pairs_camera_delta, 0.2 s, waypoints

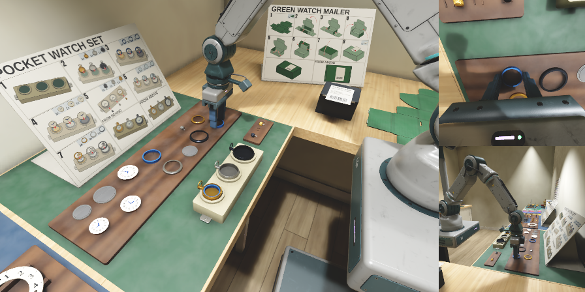R -6 -83 793, -2 77 64, -46 56 -69, 42. Base. Camera 468, 2 -77 -64

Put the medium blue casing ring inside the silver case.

position x=+0 y=-2 z=-1 grip=-3 | base forward=+0 left=+0 turn_left=+0.0
